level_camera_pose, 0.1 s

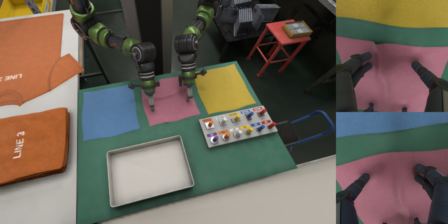R -80 687 426, 0 100 1, -18 -1 98, 90, tips 0 -54 146, 12 53 147, -12 53 146. L 88 682 467, 0 100 0, 22 0 -98, 79, tips 0 48 146, 12 -47 147, -12 -48 147. Base. Camera 707, 0 89 46, 100 0 0
R480672357500600501482499598090t500500500i500500500m500500500 L522670367500600500522500402079t500500500i500500500m500500500 B500500500

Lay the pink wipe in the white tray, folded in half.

L522671367500600500522500402080t500501500
